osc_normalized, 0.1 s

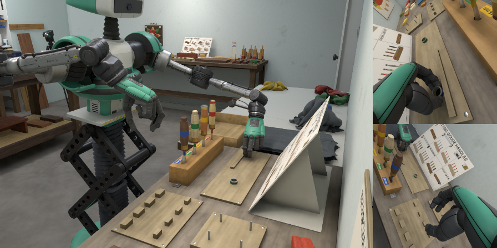R 437 -383 255, 0 0 -100, 82 57 0, 34, tips 15 22 125, 24 71 126, 6 71 126, -10 41 66, -21 39 59. L 597 87 24, 0 0 -100, -17 98 0, 18, tips 15 -31 124, 24 -63 125, 6 -63 125, -10 -40 64, -21 -39 58. Base. Camera 901 -1038 524, -43 84 -32, 89 45 0

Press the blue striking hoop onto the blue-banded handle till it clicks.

[0.000, 0.000, 0.000, 0.000, 0.000, 0.000, 0.29, 0.000, 0.000, 0.000, 0.000, 0.000, 0.000, 0.000, 0.000, 0.000, 0.000, 0.000, 0.000, 0.000, 0.000, 0.000, -0.010, -0.019, 0.082, -0.004, -0.005, 0.014, 0.96, 0.001, 0.009, 0.007, 0.000, 0.000, 0.000, 0.000, 0.006, -0.002, 0.000, 0.001, -0.010, 0.005, -0.004, -0.011, 0.000, 0.000, 0.000]
